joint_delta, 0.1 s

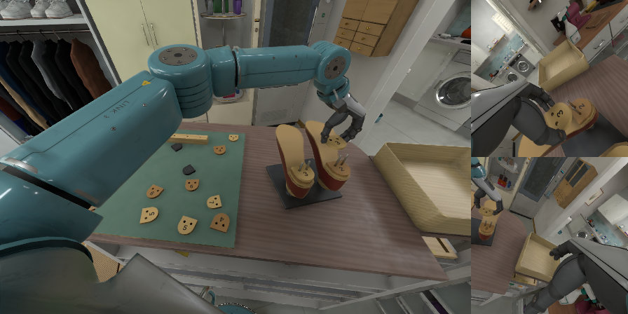R joints 144 75 -95 108 95 -95 34, 420 -379 403, 0 0 -100, 100 0 0, 96, tips 15 -12 123, 21 106 124, 4 106 125. L joints 106 7 -96 59 101 -53 0, 604 -47 211, 0 0 -100, -62 79 0, 49, tips 15 -12 124, 24 -76 125, 7 -75 125. Torso joints 333. Base. Head 27 45. Camera 132 37 512, 64 32 -70, 45 -89 0

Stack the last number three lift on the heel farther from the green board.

L499495501499499500499485t500488499i499506499m500505499 E499500
